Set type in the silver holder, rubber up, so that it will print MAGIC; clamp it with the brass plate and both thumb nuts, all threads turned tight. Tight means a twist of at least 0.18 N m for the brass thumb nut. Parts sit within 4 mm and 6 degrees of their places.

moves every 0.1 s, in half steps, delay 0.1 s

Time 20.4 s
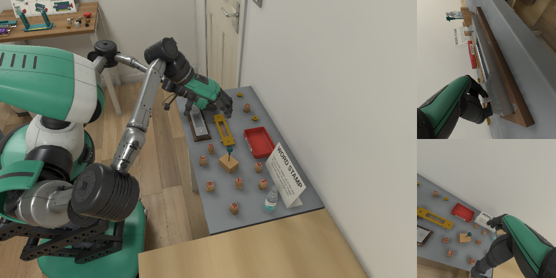C546 R498622396500600500600500510096t515488623i521606624m504606625r487607622l472604602e450606317 L503685482564561548440500580006t515469624i516441625m507456565r490459557l479459552e385640518

L502474501483492519500m500499498r500499499l500499499
L504482501478490526500e525484494
L506484502478488528500e527484495
L506486502476486528500r499498499e530482493
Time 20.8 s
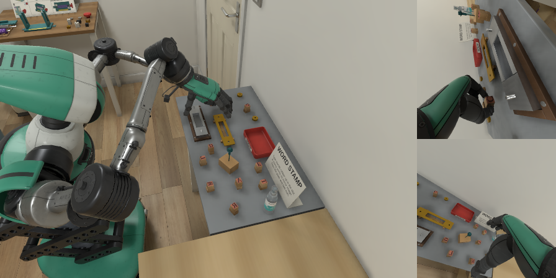C546 R497622396500600500600500510096t515488623i521606624m504606625r487607622l472604602e451606317 L503680482551575543435501576006t515469624i516441625m507455563r490458556l478458551e390637517

L504484501474486527500e527480495
L504486501474488527500e527482495
L506488502474488527500e528486493
L507488504473488524500
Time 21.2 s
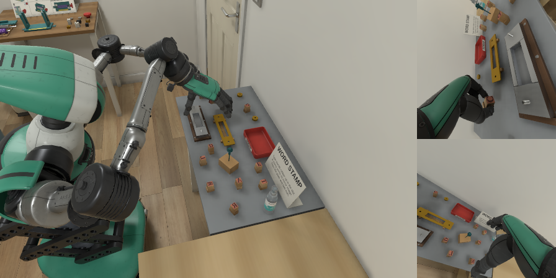C546 R497622396500600500600500510096t515488623i521606624m504606625r487607622l472604602e450606317 L503678482530590531428501569006t515469624i516441625m507455563r490457556l478458551e396633515

L509488505473488524500
L509488505473488524500
L509490505473488523500
L510494508471486522500
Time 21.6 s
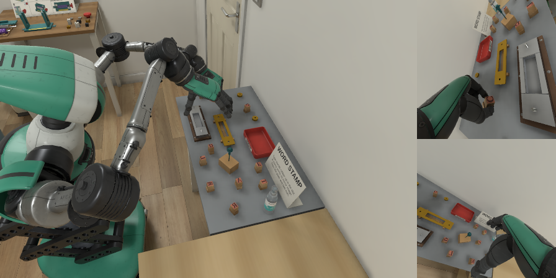C546 R497622396500600500600500510096t515488623i521606624m504606625r487607622l472604602e450606317 L505676483511599513422500562006t515469624i516441625m507455563r490457556l478458551e402631513

L512498508469486521500
L512498508470488519500
L512498508470488519500
L511500510470488519500
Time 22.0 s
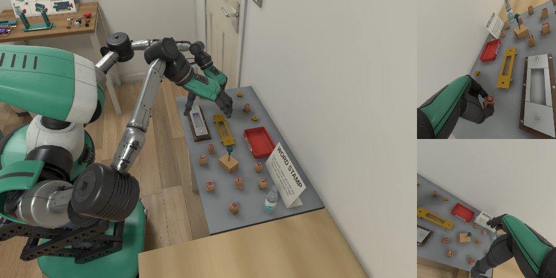C546 R498622396500600500600500510096t515488623i521606624m504606625r487607622l472604602e450606317 L506676484495600491416501554006t515469624i516441625m507455563r490457556l478458551e408630511

L511502510468488519500
L512500508469488517500
L510500508467486516500
L510504508467486516500
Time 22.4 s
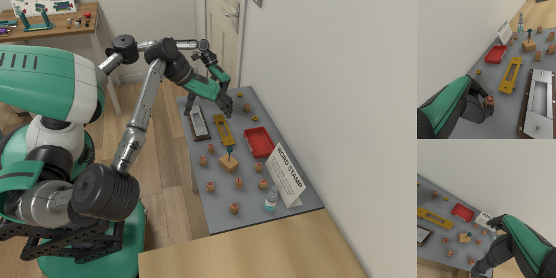C546 R498622396500600500600500510096t515488623i521606624m504606625r487607622l472604602e450606317 L509676485484593467411501546006t515469624i516441625m507455563r490457556l478458551e413633508

L508508509467488516500
L508508509468488514500
L506510508466488514500
L502512505471490511500
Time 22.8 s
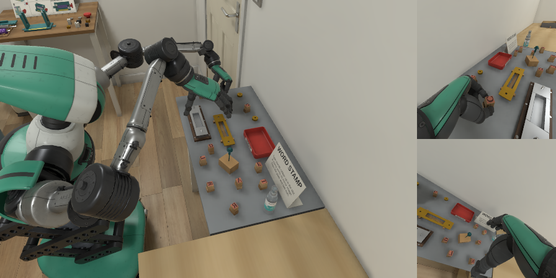C546 R498622396500600500600500510096t515488623i521606624m504606625r487607622l472604602e450606317 L510677486479580444407501537006t515469624i516441625m507455563r490457556l478458551e418637506

L501514503480492508500
L500512500490496505500
L498508499
L500504500
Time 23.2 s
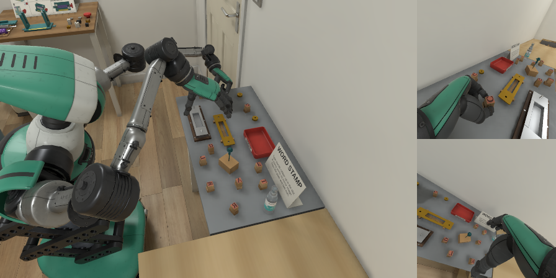C546 R497622396500600500600500510096t515488623i521606624m504606625r487607622l472604602e450606317 L510679486477571433405500532006t515469624i516441625m507455563r490457556l478458551e419640505

hold
hold
L498500499
hold
hold
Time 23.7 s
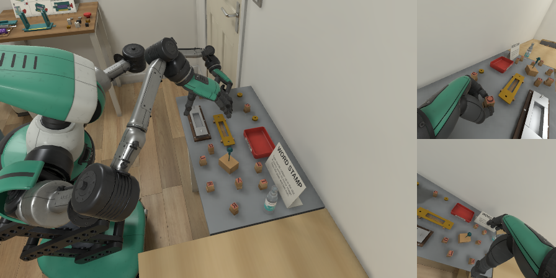C546 R498622396500600500600500510096t515488623i521606624m504606625r487607622l472604602e450606317 L510680486477571433405500532006t515469624i516441625m507455563r490457556l478458551e419640505

hold
L500504500499500502500
L502508501498500506500
L502510501497500508500
L502512501498500506500
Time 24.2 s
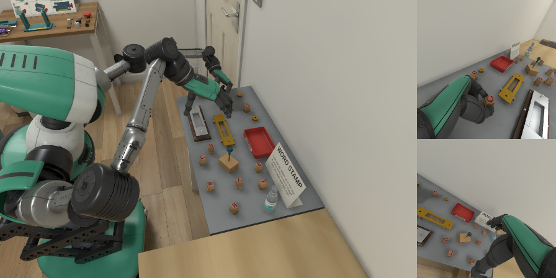C546 R497622396500600500600500510096t515488623i521606624m504606625r487607622l472604602e450606317 L510681486476570433405498532006t515469624i516441625m507455563r490457556l478458551e421641504

L501510498499500504500
L500508500
L500506500
L500504500
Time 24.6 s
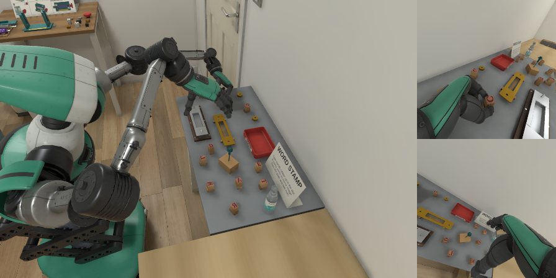C546 R497622396500600500600500510096t515488623i521606624m504606625r487607622l472604602e450606317 L511683486474568432405496532006t515469624i516441625m507455563r490457556l478458551e422641503

L500504500
L500504500
L500504500
hold
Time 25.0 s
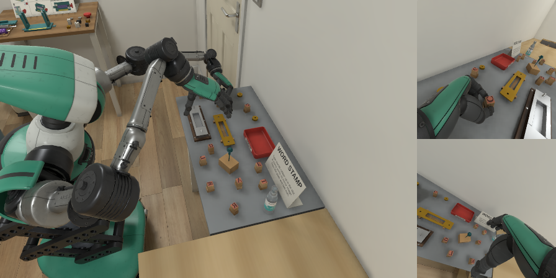C546 R497622396500600500600500510096t515488623i521606624m504606625r487607622l472604602e450606317 L511684486474569432405496532006t515469624i516441625m507455563r490457556l478458551e423642503

L498502499
L498504499
L500506500
L500504500
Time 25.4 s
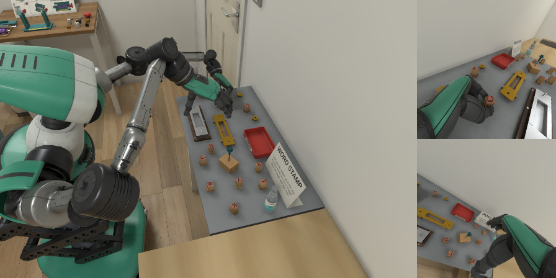C546 R497622396500600500600500510096t515488623i521606624m504606625r487607622l472604602e450606317 L511685486474569432405496532006t515469624i516441625m507455563r490457556l478458551e423642503

hold
hold
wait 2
Lt501489497i502510497
Lt500496499i500504499
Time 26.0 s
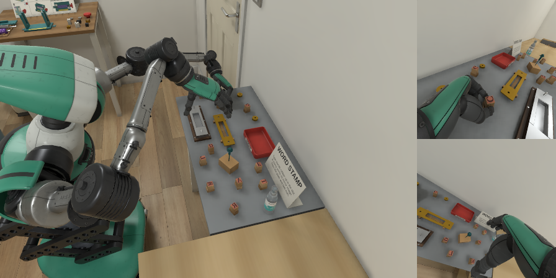C546 R497622396500600500600500510096t515488623i521606624m504606625r487607622l472604602e450606317 L511686486474569432405496532006t515469624i516441625m507455563r490457556l478458551e423642503

Lt500501500i500499500
Lt500502500i500499500
Lt500502500i500498500
Lt500502500
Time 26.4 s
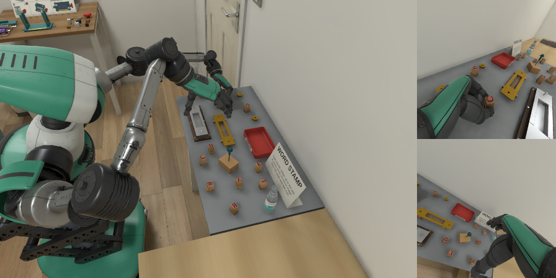C546 R497622396500600500600500510096t515488623i521606624m504606625r487607622l472604602e450606317 L511686486474569432405496532010t515471624i516439626m507455563r490457556l478458551e423642503

Lt500505500i499493500m500500502r500501501l500501501
Lt500508500i499490500r500501502
Lt500506500m499501507r500502506l501502505
Lm500503506r500501504l501501503
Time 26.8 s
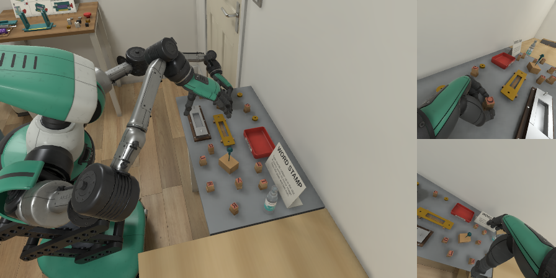C546 R497622396500600500600500510096t515488623i521606624m504606625r487607622l472604602e450606317 L511686486474569432405496532021t515478624i515430626m507455565r490458558l478460553e423642503

Lm499501508r500503504l501501506
Lm500500505r500501505
L500496500l500501504
L500476500m500500502r500499503l500500502
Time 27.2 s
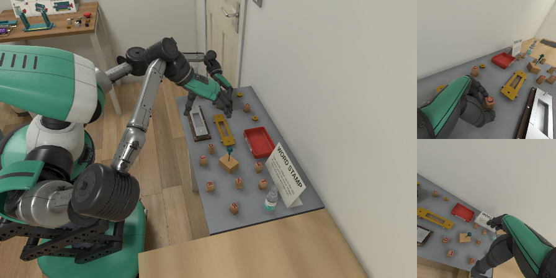C546 R497622396500600500600500510096t515488623i521606624m504606625r487607622l472604602e450606317 L511686486474569432405496532022t515479624i515428626m506457573r490460564l479461559e423642503

L498456499m500500501
L498452499r500500501
L498462499
L500476500
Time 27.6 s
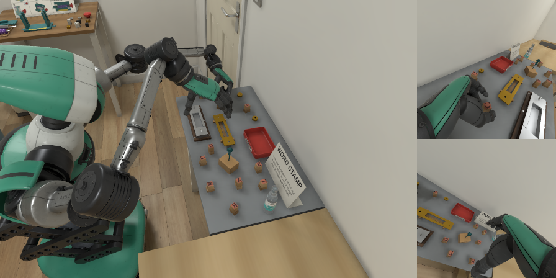C546 R497622396500600500600500510096t515488623i521606624m504606625r487607622l472604602e450606317 L511677486474569432405496532022t515479624i515428626m506457574r490460566l478461560e422639504

L500486500
L500492500
L500494500
hold
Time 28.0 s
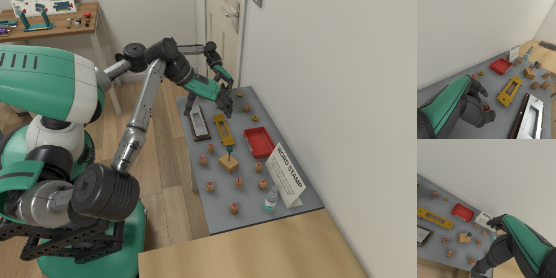C546 R497622396500600500600500510096t515488623i521606624m504606625r487607622l472604602e450606317 L511675486474569432405496532022t515479624i515428626m506457574r490460566l478461560e422638504

hold
L498498499
hold
L500498500
hold
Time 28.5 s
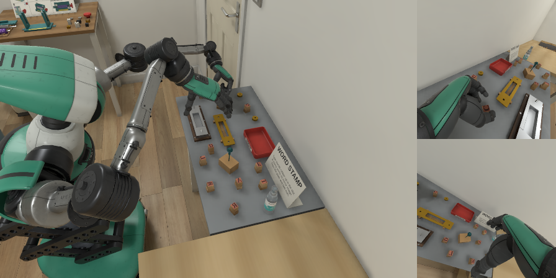C546 R497622396500600500600500510096t515488623i521606624m504606625r487607622l472604602e450606317 L511675486474568432405496532022t515479624i515428626m506457574r490460566l478461560e422638504

hold
L499498497510512497500t500498500i500501500
L499498496519524494500
L503496492522530491500
L503496492521530488500
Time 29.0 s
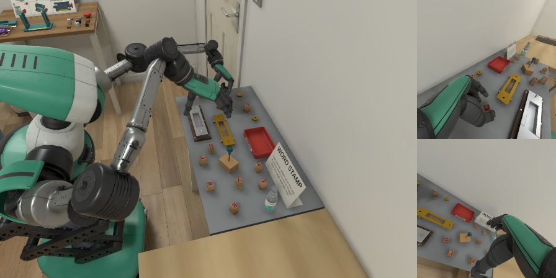C546 R497622396500600500600500510096t515488623i521606624m504606625r487607622l472604602e450606317 L511675486469575441409496542020t515477624i515428626m506457574r490460566l478461560e427637499

L500496494521528488500
L499498496520528486500
L499498496518530485500
L498498493518528485500
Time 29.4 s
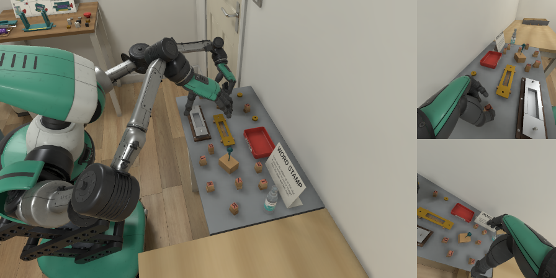C546 R497622396500600500600500510096t515488623i521606624m504606625r487607622l472604602e450606317 L511675485466585460420496560019t515477624i515428626m506457574r490460566l478461560e431635495

L498498493518528483500
L498498495517528482500
L498498495515528482500
L498498495515528482500
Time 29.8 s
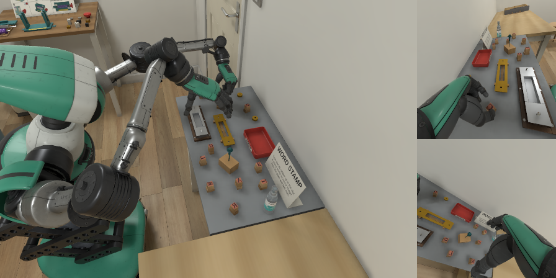C546 R497622396500600500600500510096t515488623i521606624m504606625r487607622l472604602e450606317 L511675485471593479434497575019t515477624i515429626m506457574r490460566l478461560e431632494

L498498495513530479500
L498498495512530479500
L495498496512528479500
L495498496509528480500
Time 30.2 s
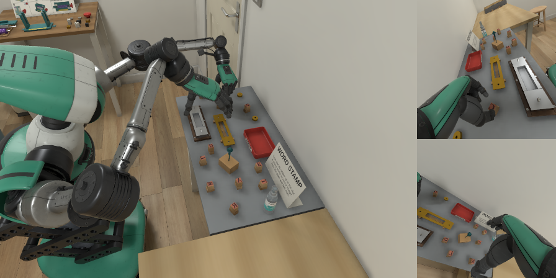C546 R498622396500600500600500510096t515488623i521606624m504606625r487607622l472604602e450606317 L511675484482598494452497588019t515477624i515429626m506457574r490460566l478461560e429630496

L497498497507528479500
L496500499508528477500
L494500498506528477500
L494498498504528476500
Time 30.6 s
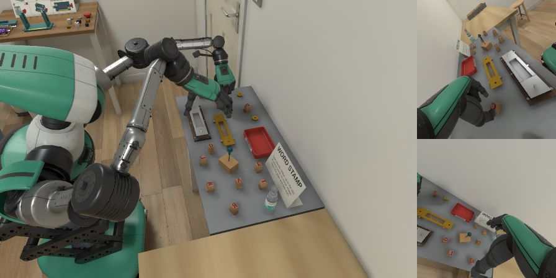C546 R498622396500600500600500510096t515488623i521606624m504606625r487607622l472604602e450606317 L511675484498600502471497596019t515477624i515429626m506457574r490460566l478461560e426630499

L496498499504528476500
L496500499503528478500
L496500499501528477500
L496500499500528477500
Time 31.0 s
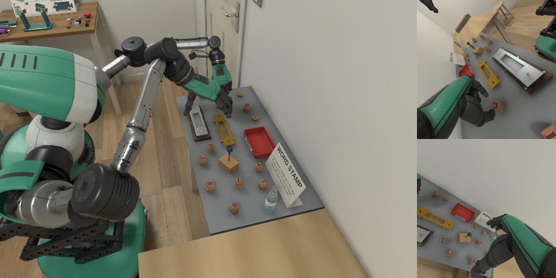C546 R497622396500600500600500510096t515488623i521606624m504606625r487607622l472604602e450606317 L511675484516599504491498600019t515477624i515429626m506457574r490460566l478461560e422631502

L494500500498528476500
L496500501496528475500
L496500501495528477500
L496502501495530477500
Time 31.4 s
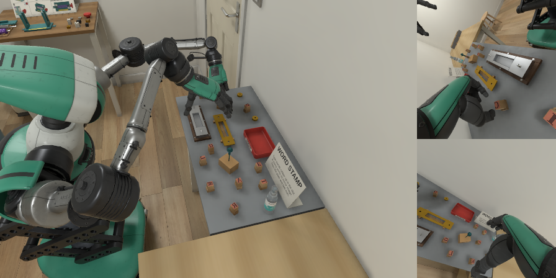C546 R497622396500600500600500510096t515488623i521606624m504606625r487607622l472604602e450606317 L511675484534594497512499599019t515477624i515429626m506457574r490460566l478461560e419633505

L497502501493530478500
L497502501492526480500
L497500501496516488500
L497500501499506496500
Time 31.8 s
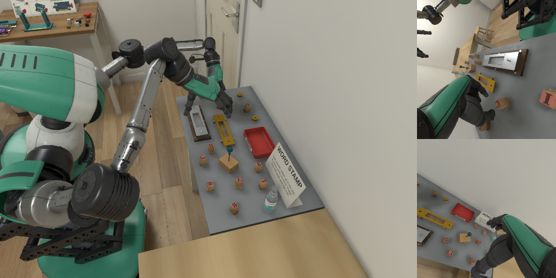C546 R498622396500600500600500510096t515488623i521606624m504606625r487607622l472604602e450606317 L510675483546587484532500595019t515477624i515429626m506457574r490460566l478461560e418635506

hold
hold
hold
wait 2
L501514504498502499500
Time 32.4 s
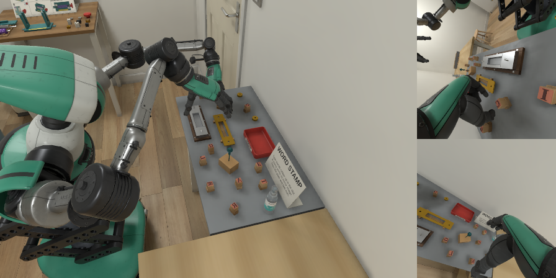C546 R497622396500600500600500510096t515488623i521606624m504606625r487607622l472604602e450606317 L510675483546587484533500594019t515477624i515429626m506457574r490460566l478461560e418635506

L501528509
L500532506
L499528502
L498522499
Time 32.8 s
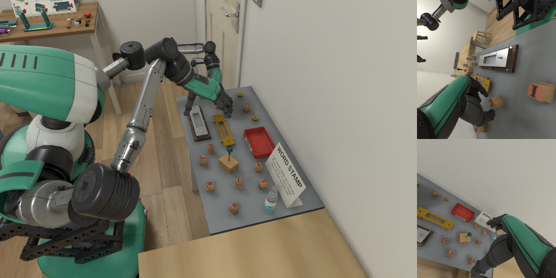C546 R498622396500600500600500510096t515488623i521606624m504606625r487607622l472604602e450606317 L510682485546587483534500594019t515477624i515429626m506457574r490460566l478461560e418638506

L498516499
L500508500
hold
hold
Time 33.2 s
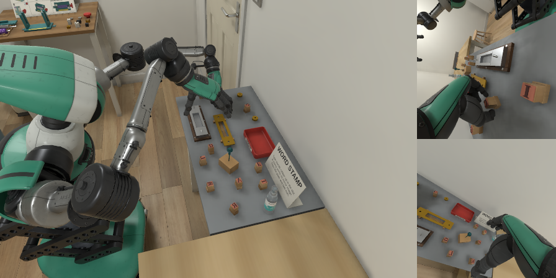C546 R498622396500600500600500510096t515488623i521606624m504606625r487607622l472604602e450606317 L510684485547587483534500594019t515477624i515429626m506457574r490460566l478461560e418638506

Lt500498500i500505500
Lt500495500i500507500
Li500507500
Lt500495500i501508499
Lt500496500i501507500
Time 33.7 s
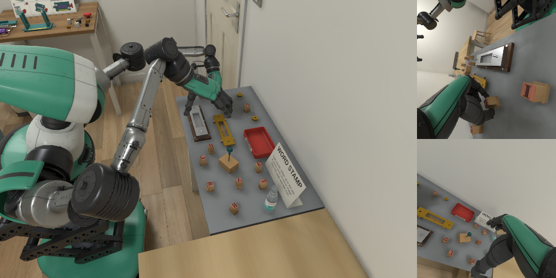C546 R497622396500600500600500510096t515488623i521606624m504606625r487607622l472604602e450606317 L510684485547587483534500594012t515472624i515435626m506457574r490460566l478461560e418638506

Lt500496500i501507500
Lt500498499i500503499
Lt501492498i501507497m500500499r500500498l501500499
Lt501487496i502512495m500500497r500500497l501500497
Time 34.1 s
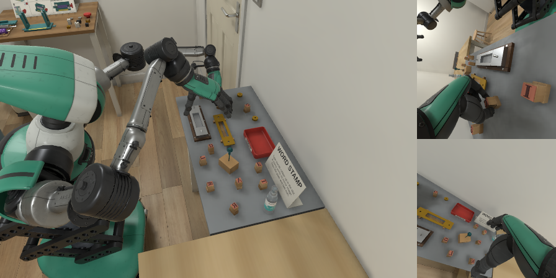C546 R497622396500600500600500510096t515488623i521606624m504606625r487607622l472604602e450606317 L510684485547587483534500594009t515471625i515439626m506457574r490460566l478461560e418638506

Lt501485496i502513495
L498496499t501485496i502514496m500500497r500500497l501500497
L498478499501498498500m500500497r500500497l501500498
L498460499501492498500m500500497l500500498
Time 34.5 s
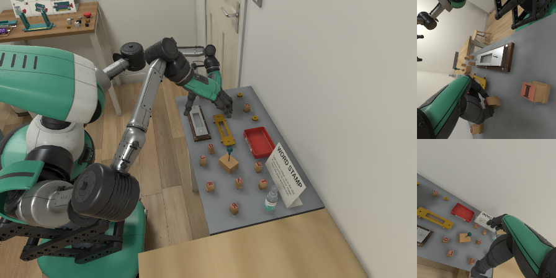C546 R498622396500600500600500510096t515488623i521606624m504606625r487607622l472604602e450606317 L510683485547587483534500594007t515470624i516440625m507457571r490460562l479461556e418638506

L499460497500480500500t502486496m500500497r500500497l500500498
L495470496500468500500
L494476494500462500500m500500497r500499497l500499498
L490476492498460499500
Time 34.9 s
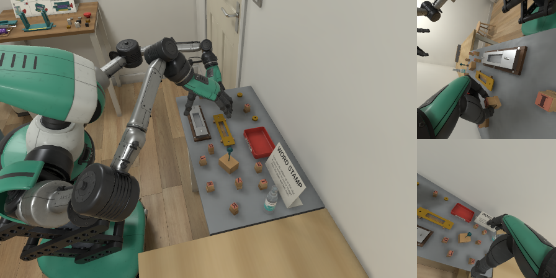C546 R498622396500600500600500510096t515488623i521606624m504606625r487607622l472604602e450606317 L510676484549587492517500599007t515470624i516440626m507456567r490460559l479461554e411635510

L489478490498460499500
L486482487500460500500i502514495m500500497r500499499l500499498
L484486486500460500500
L482488485500460500500
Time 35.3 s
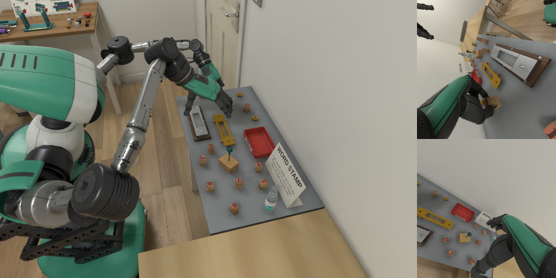C546 R497622396500600500600500510096t515488623i521606624m504606625r487607622l472604602e450606317 L508672482549587507487500599007t515470624i516440626m507456564r490459557l478459552e401634514

L482490485500462500500m500499499r499499499l500499499
L482492483500462500500
L482496483500460500500
L481496483500460500500r500499499
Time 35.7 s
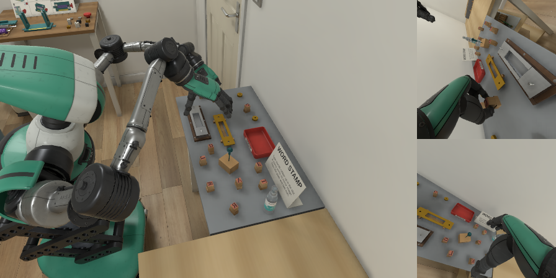C546 R497622396500600500600500510096t515488623i521606624m504606625r487607622l472604602e450606317 L504670480546587521459500591008t515470624i516440626m507455563r490458556l478458551e394634516

L480498485500460500500
L482500483500460500500
L482500483498460499500
L482498483500460500500
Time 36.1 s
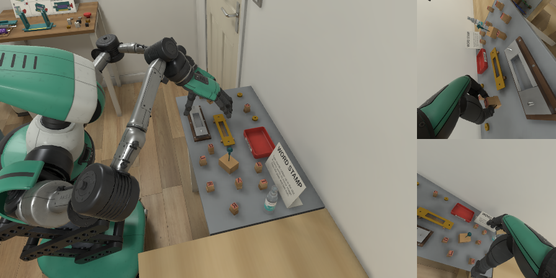C546 R497622396500600500600500510096t515488623i521606624m504606625r487607622l472604602e450606317 L500670477538587533434500575008t515470624i516440626m507455563r490457556l478458550e392634516

L484498486500458500500
L484498486500458500500
L482500483500460500500
L482500483500460500500
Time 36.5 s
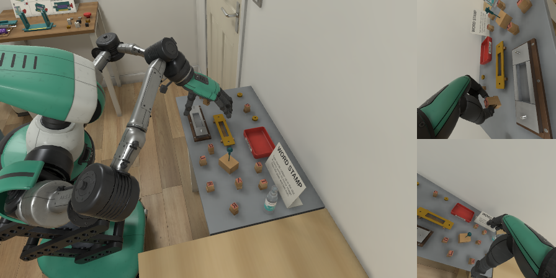C546 R497622396500600500600500510096t515488623i521606624m504606625r487607622l472604602e450606317 L496670474526587542415501552008t515470624i516440626m507455563r490457556l478458550e395631515

L482500483500460500500
L484500486500460500500e534482486
L484500486499460502500e539484484
L484500486499460502500
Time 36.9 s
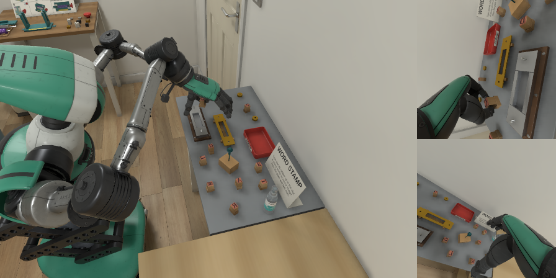C546 R497622396500600500600500510096t515488623i521606624m504606625r487607622l472604602e450606317 L492670471513587548403501525008t515470624i516440626m507455563r490457556l478458550e402627512

L484500484500460500500
L484502486502460501500
L484504486502460501500
L486506487500462500500
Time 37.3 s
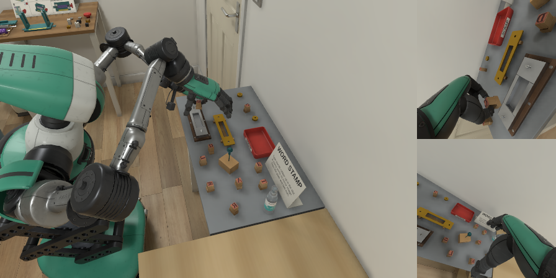C546 R498622396500600500600500510096t515488623i521606624m504606625r487607622l472604602e450606317 L488671468498587550400500495008t515470624i516440626m507455563r490457556l478458550e410622507

L491512490500472500500
L495514496500484500500
L498512499499492502500
L500508500
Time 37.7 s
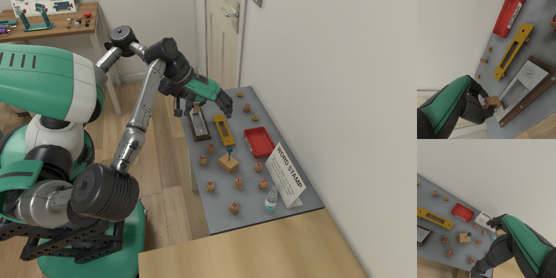C546 R498622396500600500600500510096t515488623i521606624m504606625r487607622l472604602e450606317 L486673466489587548403501477008t515470624i516440626m507455563r490457556l478458550e415621504

L500506500
L498504499
hold
hold
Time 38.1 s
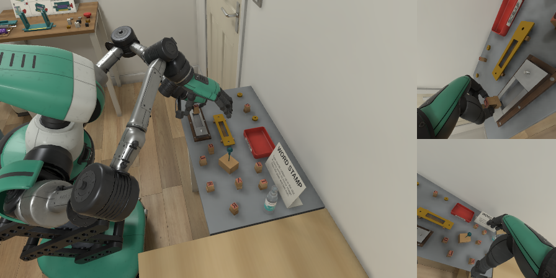C546 R497622396500600500600500510096t515488623i521606624m504606625r487607622l472604602e450606317 L486674466488587548403500477008t515470624i516440626m507455563r490457556l478458550e415621504

hold
L499502502
L497506503501498498500
L494508504
L494508504499498497500
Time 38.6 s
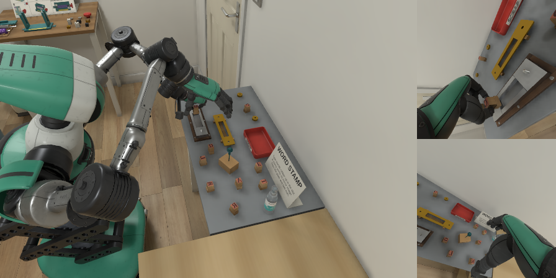C546 R497622396500600500600500510096t515488623i521606624m504606625r487607622l472604602e450606317 L485676467489587548403501476008t515470624i516440626m507455563r490457556l478458550e415621505

L496508505499498497500
L496508505
L499510504
L499510502
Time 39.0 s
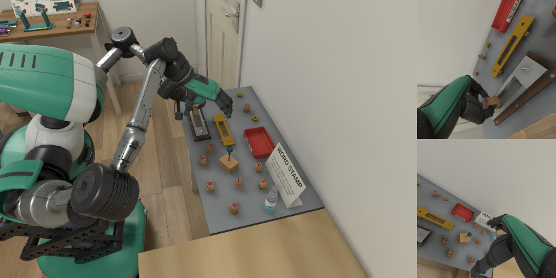C546 R497622396500600500600500510096t515488623i521606624m504606625r487607622l472604602e450606317 L484678468489587548403502475008t515470624i516440626m507455563r490457556l478458550e414622505

L500510500
L498510499
L498510499
L500510500
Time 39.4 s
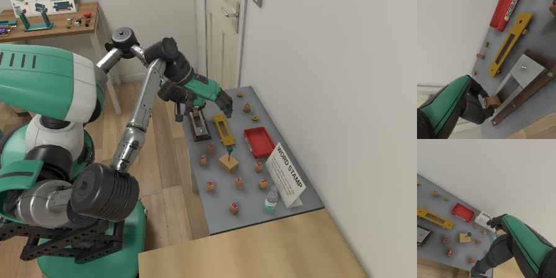C546 R497622396500600500600500510096t515488623i521606624m504606625r487607622l472604602e450606317 L484680468489587548403501475008t515470624i516440626m507455563r490457556l478458550e414623505

L500510500
L500508500
L500506500
hold
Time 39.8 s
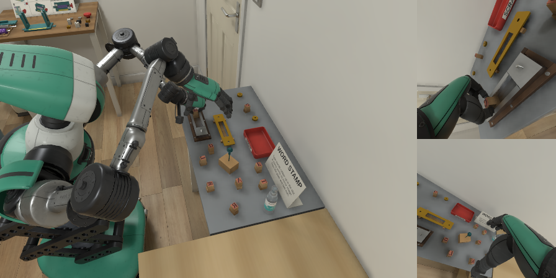C546 R497622396500600500600500510096t515488623i521606624m504606625r487607622l472604602e450606317 L484682468489587548403502475008t515470624i516440626m507455563r490457556l478458550e415623505

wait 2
Lt501493498i501507497
Lt501500500i500500501
Lt500501500i500499500
Lt500501500i500499500
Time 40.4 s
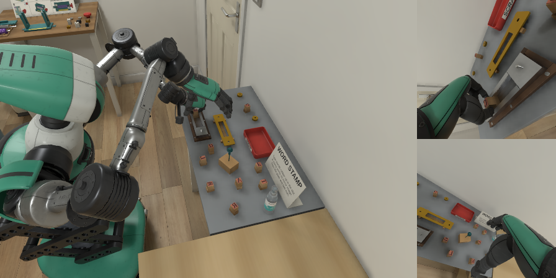C546 R497622396500600500600500510096t515488623i521606624m504606625r487607622l472604602e450606317 L485682468489587548403502475009t515471624i515439626m507455563r490457556l478458550e415624505

L498502499t500502500i500498499
Lt500503500i499497500
Lt501508500i500491499m500501504r500500503l501502503
Lt501508500i500491499r500501503l500501503
